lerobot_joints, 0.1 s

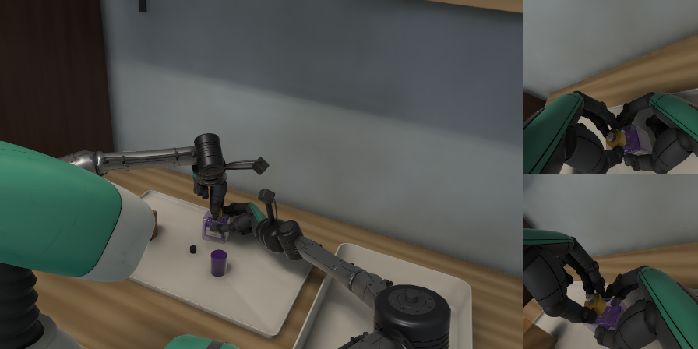R joints -66 128 71 92 159 -10 5, 678 -71 53, 1 91 -42, 100 -2 0, 34, tips 15 21 124, 24 70 125, 7 70 125, -10 43 56, -22 42 51. L joints 122 2 -94 65 66 -83 77, 676 -62 84, -1 1 -100, -97 -23 1, 18, tips 15 -29 124, 24 -63 125, 6 -61 124, -10 -41 61, -21 -40 55. Torso joints 93. Base. Camera -111 -278 638, 87 13 -48, 19 -98 9
{"right_j1.pos": -66.4, "right_j2.pos": 128.2, "right_j3.pos": 71.5, "right_j4.pos": 92.5, "right_j5.pos": 158.6, "right_j6.pos": -9.6, "right_j7.pos": 4.8, "right_grip.pos": 36, "right_thumb_x.pos": 15.2, "right_thumb_y.pos": 20.5, "right_thumb_z.pos": 124.1, "right_index_x.pos": 24.3, "right_index_y.pos": 69.6, "right_index_z.pos": 125.3, "right_middle_x.pos": 6.6, "right_middle_y.pos": 69.8, "right_middle_z.pos": 125.4, "right_ring_x.pos": -10.0, "right_ring_y.pos": 43.2, "right_ring_z.pos": 55.9, "right_little_x.pos": -22.1, "right_little_y.pos": 41.8, "right_little_z.pos": 51.1, "left_j1.pos": 121.8, "left_j2.pos": 2.4, "left_j3.pos": -94.2, "left_j4.pos": 65.0, "left_j5.pos": 66.4, "left_j6.pos": -83.2, "left_j7.pos": 77.1, "left_grip.pos": 19, "left_thumb_x.pos": 15.0, "left_thumb_y.pos": -29.0, "left_thumb_z.pos": 123.7, "left_index_x.pos": 23.6, "left_index_y.pos": -63.1, "left_index_z.pos": 124.8, "left_middle_x.pos": 5.7, "left_middle_y.pos": -60.9, "left_middle_z.pos": 124.3, "left_ring_x.pos": -10.2, "left_ring_y.pos": -40.6, "left_ring_z.pos": 61.2, "left_little_x.pos": -20.9, "left_little_y.pos": -40.1, "left_little_z.pos": 55.2, "t1.pos": 93.4, "forward.pos": 0.0, "left.pos": 0.0, "turn_left.pos": 0.0}

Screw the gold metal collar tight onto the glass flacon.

{"right_j1.pos": -66.6, "right_j2.pos": 128.1, "right_j3.pos": 71.6, "right_j4.pos": 92.5, "right_j5.pos": 158.6, "right_j6.pos": -9.7, "right_j7.pos": 4.6, "right_grip.pos": 20, "right_thumb_x.pos": 15.6, "right_thumb_y.pos": 47.4, "right_thumb_z.pos": 116.3, "right_index_x.pos": 22.5, "right_index_y.pos": 56.5, "right_index_z.pos": 122.5, "right_middle_x.pos": 5.5, "right_middle_y.pos": 57.0, "right_middle_z.pos": 120.7, "right_ring_x.pos": -10.2, "right_ring_y.pos": 42.5, "right_ring_z.pos": 56.4, "right_little_x.pos": -21.8, "right_little_y.pos": 41.9, "right_little_z.pos": 51.1, "left_j1.pos": 118.9, "left_j2.pos": 11.2, "left_j3.pos": -89.9, "left_j4.pos": 71.7, "left_j5.pos": 70.5, "left_j6.pos": -69.4, "left_j7.pos": 49.8, "left_grip.pos": 3, "left_thumb_x.pos": 16.9, "left_thumb_y.pos": -48.5, "left_thumb_z.pos": 118.2, "left_index_x.pos": 22.1, "left_index_y.pos": -52.6, "left_index_z.pos": 121.9, "left_middle_x.pos": 5.7, "left_middle_y.pos": -52.6, "left_middle_z.pos": 121.3, "left_ring_x.pos": -10.2, "left_ring_y.pos": -40.5, "left_ring_z.pos": 59.1, "left_little_x.pos": -20.5, "left_little_y.pos": -39.7, "left_little_z.pos": 54.1, "t1.pos": 93.1, "forward.pos": 0.0, "left.pos": -0.1, "turn_left.pos": 0.0}
